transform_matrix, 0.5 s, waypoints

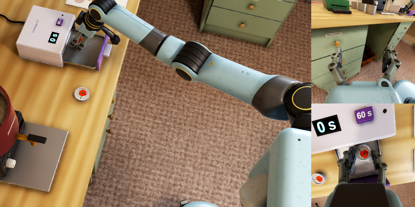R 692 -537 818, 37 -6 -93, -18 -98 0, 45. L 404 314 728, 79 -59 -14, -58 -81 9, 104. Camera 412 277 1997, -2 -48 -88, -97 -19 12
right matrix: 0.910 -0.177 0.374 0.692 -0.165 -0.984 -0.063 -0.537 0.379 -0.005 -0.925 0.818; gripper: 0.045
left matrix: 0.171 -0.583 0.794 0.404 -0.009 -0.807 -0.590 0.314 0.985 0.094 -0.144 0.728; gripper: 0.104

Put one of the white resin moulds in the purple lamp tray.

right matrix: 0.909 -0.177 0.377 0.695 -0.164 -0.984 -0.067 -0.536 0.383 -0.001 -0.924 0.808; gripper: 0.042
left matrix: 0.171 -0.583 0.794 0.403 -0.009 -0.807 -0.591 0.314 0.985 0.093 -0.143 0.728
